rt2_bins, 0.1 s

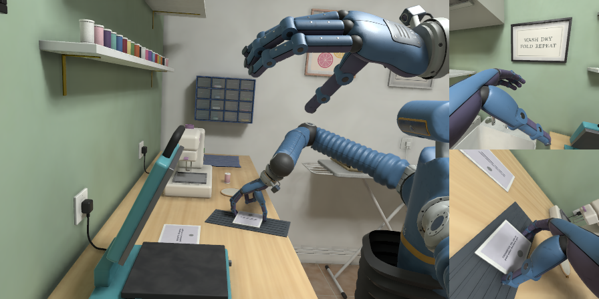R 636 -3 21, 1 -10 -100, 100 4 0, 95, tips 15 -13 142, 24 96 142, 6 97 142, -9 36 57. L 436 722 512, 83 -18 -53, -45 -78 -43, 116, tips 15 27 139, 23 -111 142, 6 -111 142, -11 -111 137. Camera 368 1157 508, 31 -93 -20, -94 -33 6

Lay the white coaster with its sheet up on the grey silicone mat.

0 128 128 128 128 128 128 47 128 126 128 128 130 128 128 129 128 128 128 128 128 128 128 128 128 128 0 128 128 128 128 128 128 128 128 128 128 128 128
